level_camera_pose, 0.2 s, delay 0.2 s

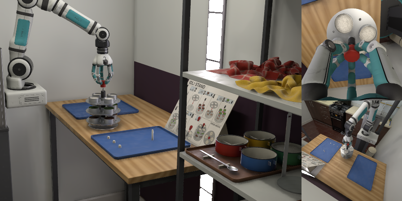R -248 454 2243, 1 100 0, -78 0 63, 31, tips 0 -24 146, 23 -7 147, 14 19 147, -14 19 146, -22 -7 147. Base. Camera 707, 0 24 97, 100 -2 0
R438613811501600500422500563031t500500500i500500500m500500500r500500500l500500500 B500500500

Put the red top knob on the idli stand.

R438615811501600500422500562016t500510495i486505493m490486492r507490494l516505492
